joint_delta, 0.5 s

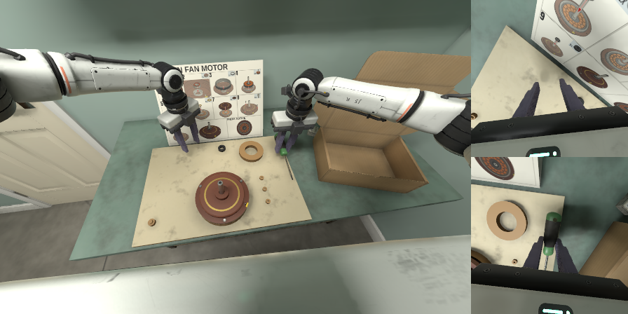R joints 79 41 -89 88 -98 84 -134, 509 -223 57, 0 0 -100, 2 -100 0, 30. L joints 99 17 -121 69 110 -68 95, 558 131 66, 0 0 -100, 76 -65 0, 50. Torso joints 392. Base. Camera 143 -7 531, 58 -5 -81, -9 -100 0

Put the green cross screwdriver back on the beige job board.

R484489469479489458497470 L500500501499501499500500 B500500500
